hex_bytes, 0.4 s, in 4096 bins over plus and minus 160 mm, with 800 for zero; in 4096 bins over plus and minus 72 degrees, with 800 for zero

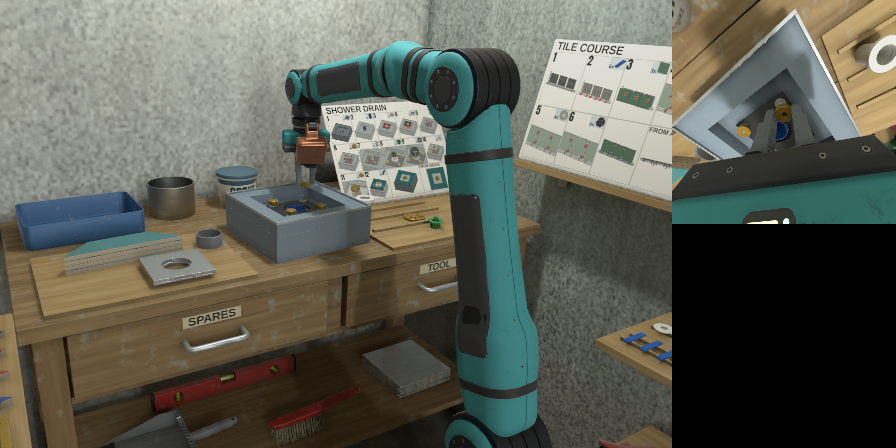R -62 390 1412, 1 100 0, 98 -1 20, 22. Camera 517, 1 34 94, 100 -3 0

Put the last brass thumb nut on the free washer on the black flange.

7FE7F380280A7FF7F7E25
